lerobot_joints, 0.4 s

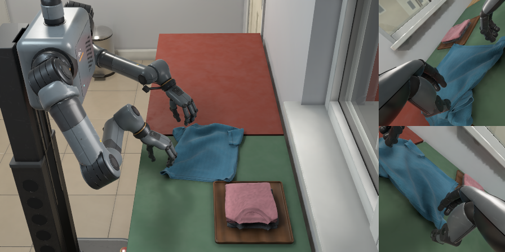R joints 30 38 -91 119 -8 -88 105, 357 -15 66, 0 0 -100, 100 -9 0, 43, tips 17 17 123, 26 76 125, 6 76 125, -15 77 121. L joints -18 44 -23 126 32 -43 -2, 429 197 93, 11 -8 -99, -81 57 -14, 28, tips 17 -26 123, 26 -69 125, 6 -71 124, -15 -69 121. Torso joints 828. Base. Camera 507 -1435 1224, -3 81 -58, 100 2 -1
{"right_j1.pos": 29.8, "right_j2.pos": 37.8, "right_j3.pos": -91.4, "right_j4.pos": 119.1, "right_j5.pos": -8.4, "right_j6.pos": -87.8, "right_j7.pos": 104.7, "right_grip.pos": 44, "right_thumb_x.pos": 17.1, "right_thumb_y.pos": 17.1, "right_thumb_z.pos": 123.3, "right_index_x.pos": 26.2, "right_index_y.pos": 76.0, "right_index_z.pos": 124.9, "right_middle_x.pos": 5.6, "right_middle_y.pos": 76.5, "right_middle_z.pos": 124.7, "right_ring_x.pos": -15.2, "right_ring_y.pos": 76.5, "right_ring_z.pos": 121.1, "left_j1.pos": -18.1, "left_j2.pos": 43.6, "left_j3.pos": -22.8, "left_j4.pos": 126.0, "left_j5.pos": 31.5, "left_j6.pos": -43.2, "left_j7.pos": -2.0, "left_grip.pos": 29, "left_thumb_x.pos": 16.7, "left_thumb_y.pos": -26.0, "left_thumb_z.pos": 123.1, "left_index_x.pos": 25.5, "left_index_y.pos": -69.1, "left_index_z.pos": 124.5, "left_middle_x.pos": 5.6, "left_middle_y.pos": -71.0, "left_middle_z.pos": 124.3, "left_ring_x.pos": -14.5, "left_ring_y.pos": -68.8, "left_ring_z.pos": 121.0, "t1.pos": 827.6, "forward.pos": 0.0, "left.pos": 0.0, "turn_left.pos": 0.0}

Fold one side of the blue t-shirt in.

{"right_j1.pos": 29.4, "right_j2.pos": 34.8, "right_j3.pos": -91.0, "right_j4.pos": 116.3, "right_j5.pos": -8.0, "right_j6.pos": -89.2, "right_j7.pos": 106.2, "right_grip.pos": 44, "right_thumb_x.pos": 17.2, "right_thumb_y.pos": 16.9, "right_thumb_z.pos": 123.2, "right_index_x.pos": 26.3, "right_index_y.pos": 75.8, "right_index_z.pos": 124.9, "right_middle_x.pos": 5.6, "right_middle_y.pos": 76.8, "right_middle_z.pos": 124.8, "right_ring_x.pos": -15.3, "right_ring_y.pos": 76.3, "right_ring_z.pos": 121.1, "left_j1.pos": -21.0, "left_j2.pos": 42.4, "left_j3.pos": -24.6, "left_j4.pos": 127.0, "left_j5.pos": 28.3, "left_j6.pos": -41.9, "left_j7.pos": -2.3, "left_grip.pos": 28, "left_thumb_x.pos": 16.9, "left_thumb_y.pos": -27.5, "left_thumb_z.pos": 123.1, "left_index_x.pos": 25.5, "left_index_y.pos": -67.6, "left_index_z.pos": 124.4, "left_middle_x.pos": 5.6, "left_middle_y.pos": -70.0, "left_middle_z.pos": 124.2, "left_ring_x.pos": -14.7, "left_ring_y.pos": -68.9, "left_ring_z.pos": 121.0, "t1.pos": 827.3, "forward.pos": 0.1, "left.pos": 0.0, "turn_left.pos": 0.0}
